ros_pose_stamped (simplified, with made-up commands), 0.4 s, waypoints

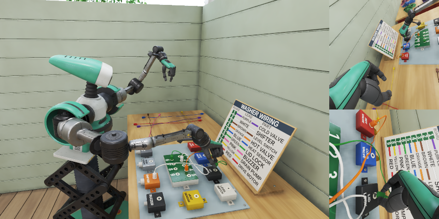R 713 -109 68, 37 -22 -90, 42 90 -4, 2, tips 16 33 124, 16 57 126, 7 45 63, -11 43 56, -22 41 51. L 421 386 379, 0 0 -100, -85 52 0, 15, tips 15 -26 124, 16 -68 126, 6 -44 74, -10 -40 66, -21 -39 60. Base. Camera 593 -904 594, -14 94 -32, 99 15 0
right_pose: {position: {x: 0.7128, y: -0.1095, z: 0.0676}, orientation: {x: 0.208, y: 0.953, z: -0.068, w: 0.209}}
right_gripper: {position: 0.0024}
right_thumb: {thumb_x: 0.0162, thumb_y: 0.0334, thumb_z: 0.1242}
right_index: {index_x: 0.0160, index_y: 0.0570, index_z: 0.1256}
right_middle: {middle_x: 0.0068, middle_y: 0.0446, middle_z: 0.0629}
right_ring: {ring_x: -0.0105, ring_y: 0.0429, ring_z: 0.0560}
right_little: {little_x: -0.0217, little_y: 0.0415, little_z: 0.0509}
left_pose: {position: {x: 0.4210, y: 0.3863, z: 0.3786}, orientation: {x: 0.488, y: -0.873, z: 0.001, w: 0.000}}
left_gripper: {position: 0.0153}
left_thumb: {thumb_x: 0.0152, thumb_y: -0.0255, thumb_z: 0.1242}
left_index: {index_x: 0.0156, index_y: -0.0681, index_z: 0.1257}
left_middle: {middle_x: 0.0058, middle_y: -0.0437, middle_z: 0.0739}
left_ring: {ring_x: -0.0101, ring_y: -0.0398, ring_z: 0.0662}
left_little: {little_x: -0.0211, little_y: -0.0394, little_z: 0.0598}
base: {forward: 0.0000, left: 0.0000, turn_left: 0.000}

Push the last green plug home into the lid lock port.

right_pose: {position: {x: 0.7150, y: -0.1119, z: 0.0734}, orientation: {x: 0.208, y: 0.952, z: -0.066, w: 0.212}}
right_gripper: {position: 0.0000}
right_thumb: {thumb_x: 0.0182, thumb_y: 0.0504, thumb_z: 0.1182}
right_index: {index_x: 0.0188, index_y: 0.0392, index_z: 0.1188}
right_middle: {middle_x: 0.0067, middle_y: 0.0446, middle_z: 0.0632}
right_ring: {ring_x: -0.0108, ring_y: 0.0430, ring_z: 0.0556}
right_little: {little_x: -0.0211, little_y: 0.0412, little_z: 0.0511}
left_pose: {position: {x: 0.4213, y: 0.3863, z: 0.3785}, orientation: {x: 0.488, y: -0.873, z: 0.001, w: 0.000}}
left_gripper: {position: 0.0154}
left_thumb: {thumb_x: 0.0152, thumb_y: -0.0253, thumb_z: 0.1244}
left_index: {index_x: 0.0154, index_y: -0.0676, index_z: 0.1256}
left_middle: {middle_x: 0.0057, middle_y: -0.0438, middle_z: 0.0741}
left_ring: {ring_x: -0.0101, ring_y: -0.0397, ring_z: 0.0658}
left_little: {little_x: -0.0209, little_y: -0.0395, little_z: 0.0596}
